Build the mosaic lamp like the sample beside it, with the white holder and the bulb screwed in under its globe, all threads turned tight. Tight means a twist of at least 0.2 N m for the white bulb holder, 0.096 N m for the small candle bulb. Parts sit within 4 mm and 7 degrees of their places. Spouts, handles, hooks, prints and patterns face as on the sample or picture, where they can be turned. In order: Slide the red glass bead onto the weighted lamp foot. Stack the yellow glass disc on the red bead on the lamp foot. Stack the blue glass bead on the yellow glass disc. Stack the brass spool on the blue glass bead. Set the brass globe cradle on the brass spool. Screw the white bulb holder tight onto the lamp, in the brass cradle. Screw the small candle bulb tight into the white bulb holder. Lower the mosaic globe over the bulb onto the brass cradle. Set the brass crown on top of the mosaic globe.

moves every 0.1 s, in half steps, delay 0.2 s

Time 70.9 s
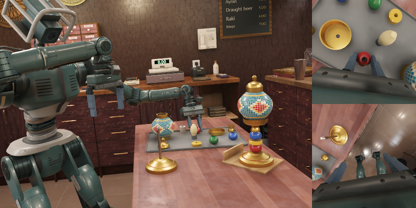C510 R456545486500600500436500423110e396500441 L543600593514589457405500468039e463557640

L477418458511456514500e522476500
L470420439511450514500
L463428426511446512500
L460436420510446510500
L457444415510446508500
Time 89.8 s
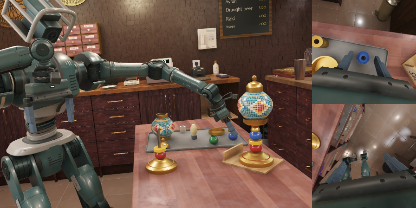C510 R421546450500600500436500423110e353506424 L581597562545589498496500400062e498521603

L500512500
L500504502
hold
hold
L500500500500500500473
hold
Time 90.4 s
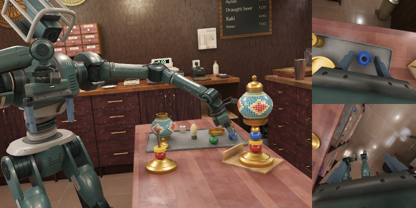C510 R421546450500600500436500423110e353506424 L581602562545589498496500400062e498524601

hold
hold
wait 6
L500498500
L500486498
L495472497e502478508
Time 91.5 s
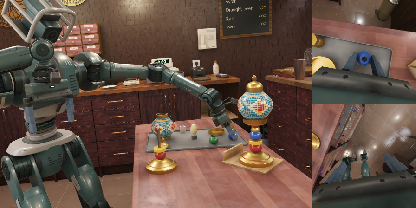C510 R421546450500600500436500423110e353506424 L581602562545589498496500400041e498524601

L477460484
L455454470
L434450456
L421448448
L414450443
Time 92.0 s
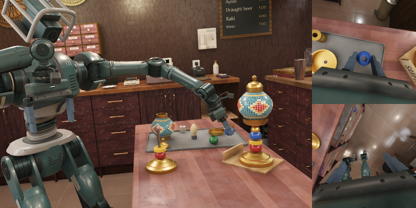C510 R421546450500600500436500423110e353506424 L574593558545589498496500400041e498518605

L413452439
L412454438e499470496
L412456438
L411456438
L411456440
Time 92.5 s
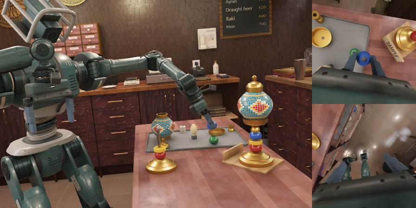C510 R421546450500600500436500423110e353506424 L552581543546589497495499400041e496510609

L411458438
L410460436502500500500
L410462436e505472450
Re498492500 L411462438e503470442
L409464438e501472441
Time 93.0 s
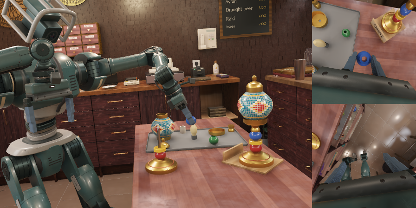C510 R421546450500600500436500423110e353506424 L528570527546589498496500400041e497505603

L408464436e499476433
L408468436e496480425
L410470436e491478422
L415478441e487480423
L425484447e484484430
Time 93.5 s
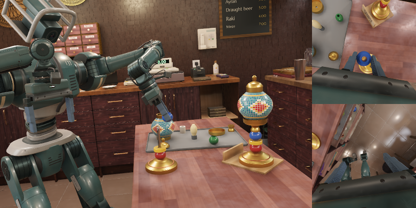C510 R421545450500600500436500423110e353505424 L507562512545589498496500400041e497498586

L444494462
L462502475
L483504487
hold
L500500500
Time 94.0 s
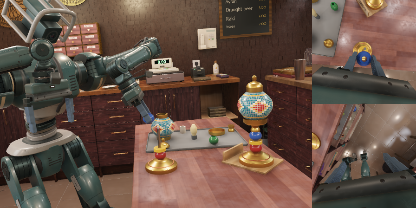C510 R421546450500600500436500423110e353505424 L489559500545589498495500400041e494495570

hold
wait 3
L516500501
L531500500
L537502501
L531502500
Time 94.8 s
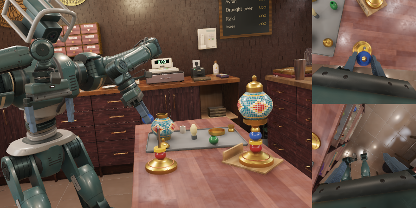C510 R421546450500600500436500423110e353505424 L490559500545589498495500400041e494495569

L520504500
L512506500
L506508499
L502508500
L500510500
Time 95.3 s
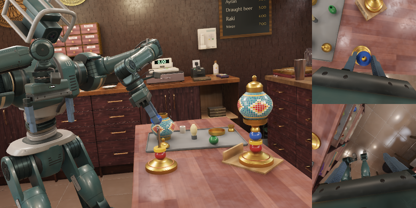C510 R421546450500600500436500423110e353505424 L497560500545589498495500400041e495497571

L500510500
L500512500
L500516500
L498528500
L498542500
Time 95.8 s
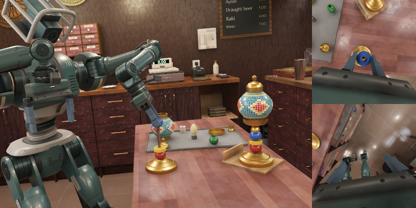C510 R421546450500600500436500423110e353505424 L497563500545589498495500400041e495498571

L500558500
L498566500
L498558500e500522488
L498546500e500518492
L498528500e501516496
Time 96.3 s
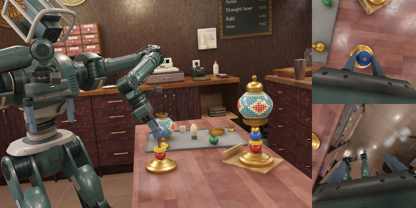C510 R421546450500600500436500423110e353505424 L497575500545589498496500400041e496505569

L498516500e502512500
L498506498e500502498
L498504500500500500500
hold
hold
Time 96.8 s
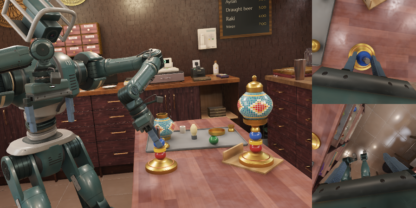C510 R421546450500600500436500423110e353505424 L497582500545589498496500400041e496508568

L498502500500500500515
L498500500
L494486501
L490470500
L500448498
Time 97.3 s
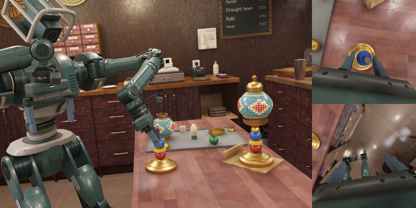C510 R421546450500600500436500423110e353505424 L497583500545589498496500400055e496508568

L520434500500500498500
L552440518501500496500
L579458540501500496500
L593486559501500496500e510492573
L591510568499500494500e509502578
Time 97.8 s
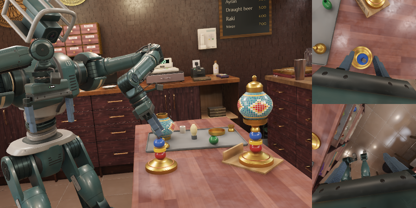C510 R421546450500600500436500423110e353505424 L501570501547588498495500400056e496502572

L585522571499500494500e507512576
L584528573499500494500e504520573
L582532578501500494500e500520573
L579532580501500494500e496518572
L577532581e493516567
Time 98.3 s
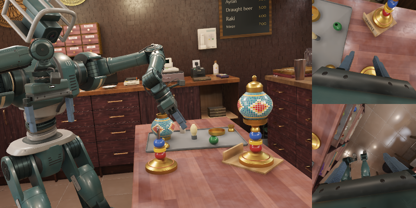C510 R421545450500600500436500423110e353505424 L524572518551586497496500400056e498503592

L577530583499500494500
L575528583499500494500
L574528586499500494500
L574526586501500494500
L572526588501500494500e484514546
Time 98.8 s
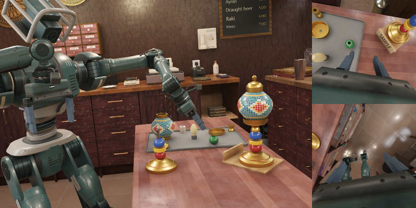C510 R421546450500600500436500423110e353505424 L545580539555583497495500400056e496508609

L570522588499500494500e484508542
L570520590499500494500
L569516593
L569514595501500496500
L567512595499500494500
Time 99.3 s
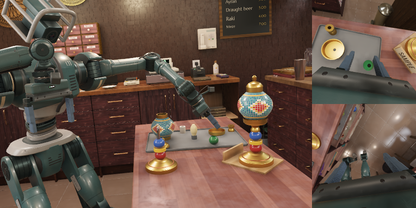C510 R421546450500600500436500423110e353505424 L564586562559581497495500400056e492512621

L565510591499500494500
L562506588499500494500
L554502577501500494500
L540500559
L526500540
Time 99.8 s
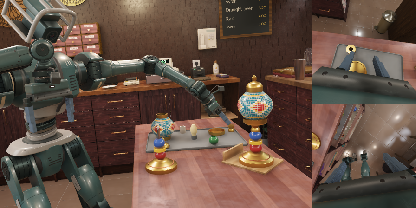C510 R421546450500600500436500423110e353505424 L581589586563578497495500400056e490516626

L514500518
hold
hold
hold
hold
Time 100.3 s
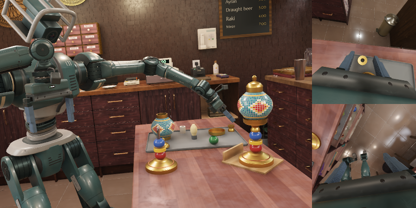C510 R421546450500600500436500423110e353505424 L588589596564577497495500400056e490517626

L500510500
L500522500
L500536500
L500540500
L500534502
L500524500
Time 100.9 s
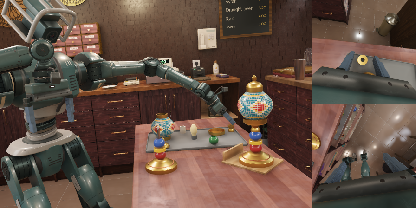C510 R421546450500600500436500423110e353505424 L588592595564577497495500400056e491518625

L500512500
L500504500
hold
hold
hold
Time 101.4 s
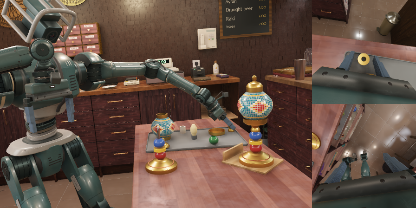C510 R421546450500600500436500423110e353505424 L588599595564577497495500400056e492520622

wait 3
L500500502500500498470
hold
L498500500500500500500
hold
L500500500
hold
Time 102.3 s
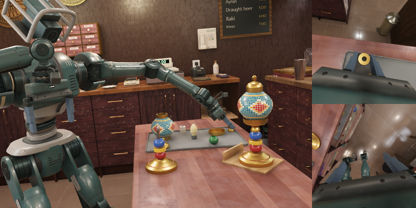C510 R421546450500600500436500423110e353505424 L588599596565576497495500400036e491520623

hold
L500500500500500500494
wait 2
L500494500
L500480500
L492466491
L479456478
L462450461
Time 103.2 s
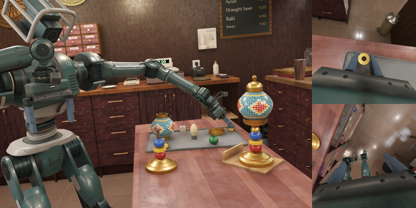C510 R421546450500600500436500423110e353505424 L588598596564577497495500400031e491520624

L445446448
L435448437
L432452432
L429456428
L427456429e496486503
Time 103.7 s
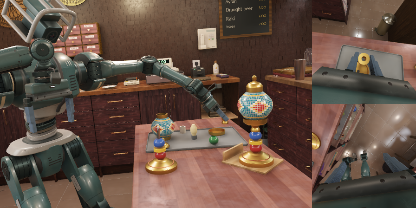C510 R421546450500600500436500423110e353505424 L578586587565576497495500400031e487516631

L425460429e501486496
L425462427e508484486
L427466427
R500498500 L427464427
L425466427
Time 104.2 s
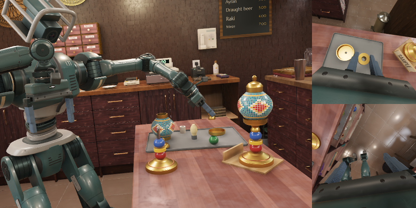C510 R421546450500600500436500423110e353505424 L558573567565576497495500400031e486513632

L424468425
L424470425
L425472427e525474440
L425472427e525474430
L425474427e524478424
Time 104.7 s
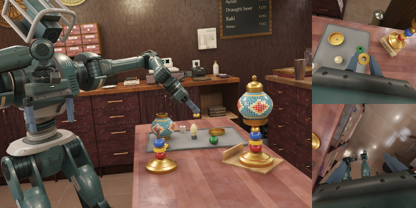C510 R421545450500600500436500423110e353505424 L538565548564576497495500400031e491509623

L422478423500500500500e522480416
L424478425e517478411
L424480425e512480406
L424484425e508484403
L422488423e500486396
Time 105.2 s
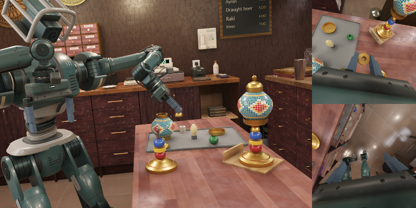C510 R421546450500600500436500423110e353505424 L518558529564576497495500400031e497503603

L424492423e494490395
L427494427e489494400
L432500434e484496409
L447504449
L462504463500500498500
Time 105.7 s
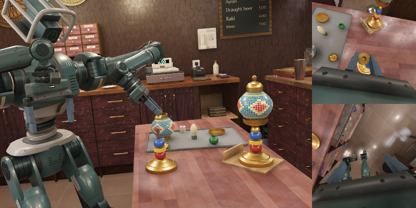C510 R421545450500600500436500423110e353505424 L497555509564577497496500400031e496500576

L477504478
hold
L500500498
hold
hold
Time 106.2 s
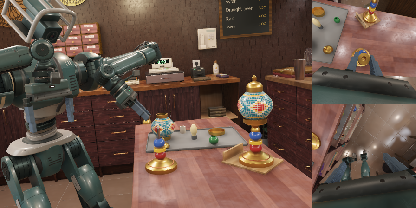C510 R421546450500600500436500423110e353505424 L488556501565576497496500400031e493500564

hold
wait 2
L518500500
L535500499
L540502498
L535504499
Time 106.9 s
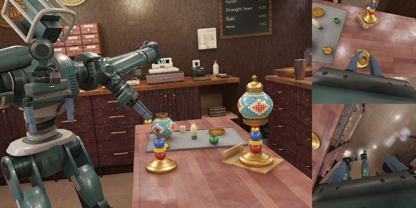C510 R421545450500600500436500423110e353505424 L490556501565576497496500400031e494500565

L524504499
L514506499
L506506499
L502508500
L500510500
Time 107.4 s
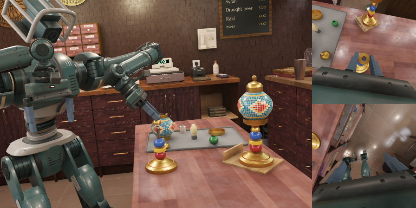C510 R421545450500600500436500423110e353505424 L498558500565576497496500400031e495501568

L500512500
L500512500
L500516500
L500528500
L500540500
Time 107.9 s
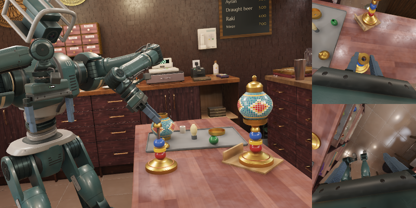C510 R421546450500600500436500423110e353505424 L498561500565576497496500400031e495502568

L498544500
L498540500
L498528500
L498518500
L498508500e500494500
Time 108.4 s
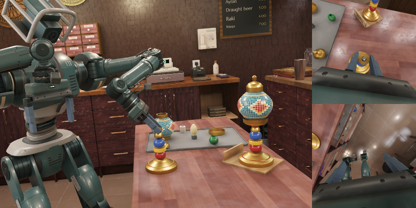C510 R421546450500600500436500423110e353505424 L498569500565576497496500400031e495507566

Le500496500
hold
hold
L498502500500500502540
L498502500500500502540
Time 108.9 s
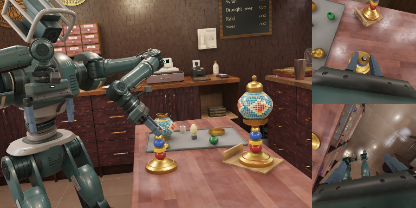C510 R421545450500600500436500423110e353505424 L498572500565576497496500400031e495508566

L500500500500500500540
L500498500500500500540
L500498500500500500540
L500498500500500500540
L500500500500500500532
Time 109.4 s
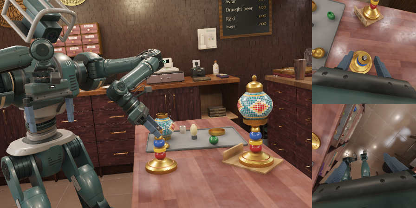C510 R421546450500600500436500423110e353505424 L498572500564577497496500400062e495508566

L500500500
hold
hold
L500498500
L492490500
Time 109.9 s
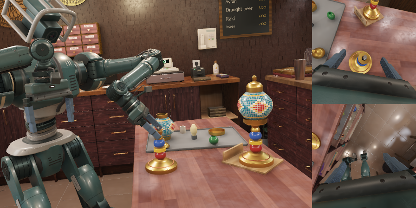C510 R421545450500600500436500423110e353505424 L498572500564577497496500400103e495508566

L486478503
L492464512
L509456527500498502500
L534462550499498506500
L557478572499496506500e514482593
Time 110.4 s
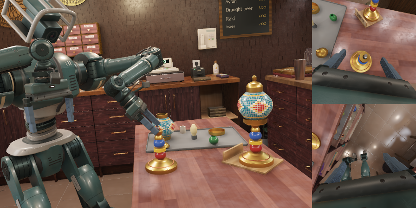C510 R421546450500600500436500423110e353505424 L496568501564577497496500400103e495506567

L567500583499496506500
L567514585501496506500
L567526583501496506500
L565532583499496506500
L565534581499496506500
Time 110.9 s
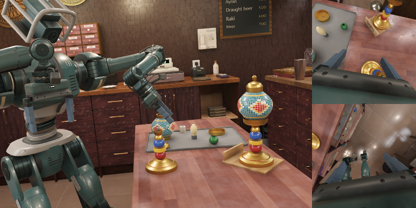C510 R421546450500600500436500423110e353505424 L511564521560580499499499400103e498504590

L565534581499496506500e483516583
L565536581501496506500e480514577
L567536581499496506500e477514572
L564536579499496506500
L564534579499496506500
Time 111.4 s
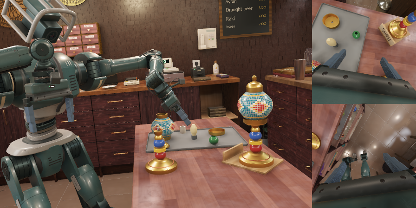C510 R421545450500600500436500423110e353505424 L527572540556583500502499400103e495509613

L565534581501496506500
L567534581501496506500
L565534581499496506500
L565532581499496504500
L565532581501496504500e489504516
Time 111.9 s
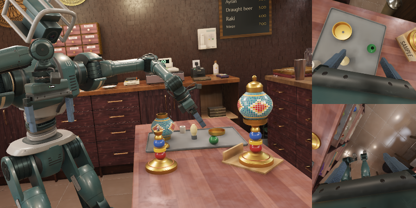C510 R421545450500600500436500423110e353505424 L546582563550586502506499400103e490513627

L564530579501496506500e495502507
L559526574501496506500e500504502
L553522565501496504500e502506498
L540516547e505504495
L526510532500498502500
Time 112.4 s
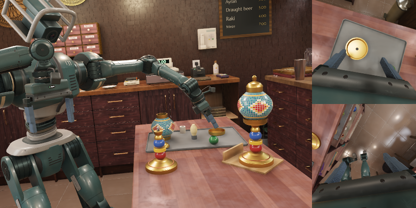C510 R421546450500600500436500423110e353505424 L563590583546589504509500400103e487515631

L513506516
hold
hold
hold
hold
L500510498
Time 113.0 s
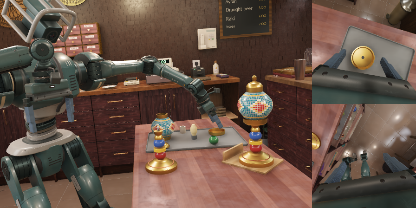C510 R421545450500600500436500423110e353505424 L568592589545589505510500401103e488516630

L498524498
L498538500
L500542500
L500536500
L500526500
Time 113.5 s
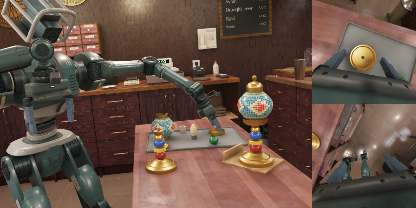C510 R421545450500600500436500423110e353505424 L568598589545589505510500401103e489517628

L500514500
hold
hold
hold
L500500500500500500473
hold
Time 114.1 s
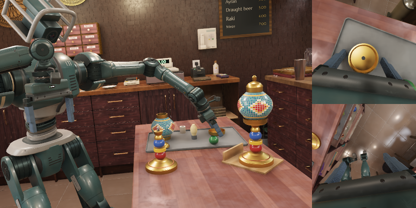C510 R421545450500600500436500423110e353505424 L568602589545589505510500401103e490519626

hold
hold
hold
hold
hold
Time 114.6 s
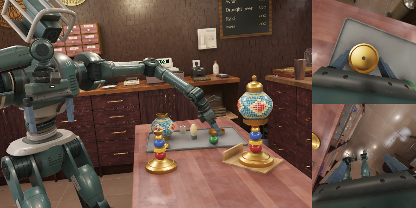C510 R421545450500600500436500423110e353505424 L568602589545589505510500401081e490519626

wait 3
L500492500
L500480500
L493466493
L480454479
L466444462
L453438446
L443440438
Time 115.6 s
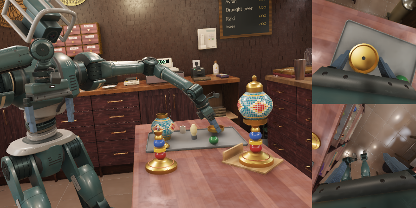C510 R421545450500600500436500423110e353505424 L566596587545589505510500401081e488517629

L438442433e498482500
L435448429e503480493
L433450427e509482484
L431456428e513486475
L433456425e515484473
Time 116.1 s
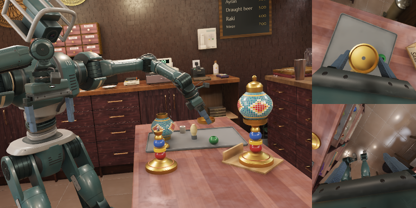C510 R421545450500600500436500423110e353505424 L551581571545589505510500401081e488513630

L433460425e519482462
L432462424
L430464424
L430468424500500500500
L430470424
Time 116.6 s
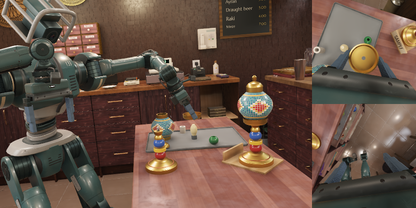C510 R421545450500600500436500423110e353505424 L533570552545589505510500401081e492508622

L428472422e520476423
L428474422e515470422
L428476422
L428480422
L427484420500500500500
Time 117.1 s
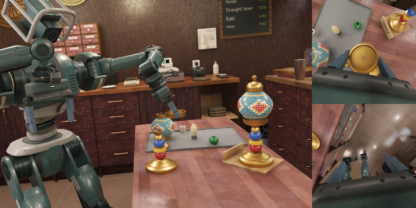C510 R421545450500600500436500423110e353505424 L516563534545589505510500401081e497503603

L429488420
L427492418
L430496424e484488405
L436502433
L449504445
